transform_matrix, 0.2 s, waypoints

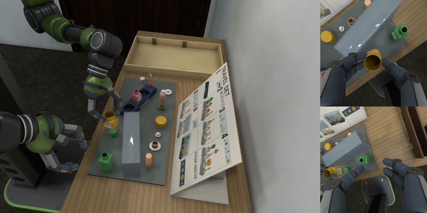R 419 -278 204, 41 12 -90, -21 -95 -22, 40, tips 0 -29 146, 12 28 147, -12 28 146. L 441 -82 153, 25 -18 -95, -66 -75 -3, 30, tips 0 24 145, 12 -23 146, -12 -24 146. Base. Camera 653 -553 713, -5 69 -72, 99 13 5
right matrix: 0.887 -0.210 0.411 0.419 -0.279 -0.953 0.116 -0.278 0.367 -0.217 -0.904 0.204; gripper: 0.040; thumb: 0.000 -0.029 0.146; index: 0.012 0.028 0.147; middle: -0.012 0.028 0.146
left matrix: 0.710 -0.657 0.254 0.441 -0.631 -0.753 -0.185 -0.082 0.313 -0.029 -0.949 0.153; gripper: 0.030; thumb: 0.000 0.024 0.145; index: 0.012 -0.023 0.146; middle: -0.012 -0.024 0.146
base: 0.000 0.000 0.000

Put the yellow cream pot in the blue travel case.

right matrix: 0.887 -0.210 0.411 0.419 -0.279 -0.953 0.115 -0.278 0.368 -0.216 -0.904 0.205; gripper: 0.039; middle: -0.012 0.027 0.146
left matrix: 0.881 -0.365 0.301 0.459 -0.356 -0.931 -0.088 -0.018 0.313 -0.030 -0.949 0.189; gripper: 0.016; thumb: 0.000 0.014 0.142; index: 0.012 -0.015 0.144; middle: -0.012 -0.016 0.144
